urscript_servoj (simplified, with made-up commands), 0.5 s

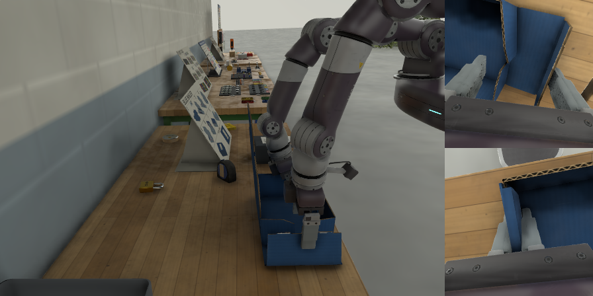R joints -12 75 8 72 6 45 8, 428 -92 20, -36 0 -93, 2 100 0, 13. L joints 7 53 22 85 30 25 -36, 468 189 80, -1 -22 -98, 2 98 -22, 94. Torso joints 814. Base. Camera 629 848 505, 1 -94 -34, -100 0 -4
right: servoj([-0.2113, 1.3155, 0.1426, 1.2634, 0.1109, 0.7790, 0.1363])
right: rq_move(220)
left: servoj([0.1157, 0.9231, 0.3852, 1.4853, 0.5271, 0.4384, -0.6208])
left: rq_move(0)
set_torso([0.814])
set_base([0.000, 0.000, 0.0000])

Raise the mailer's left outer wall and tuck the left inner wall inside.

right: servoj([-0.2107, 1.3773, 0.1178, 1.1979, 0.1160, 0.8695, 0.1220])
right: rq_move(245)
left: servoj([-0.0312, 1.0511, 0.3597, 1.4456, 0.3877, 0.3115, -0.3566])
set_base([0.000, 0.000, -0.0002])
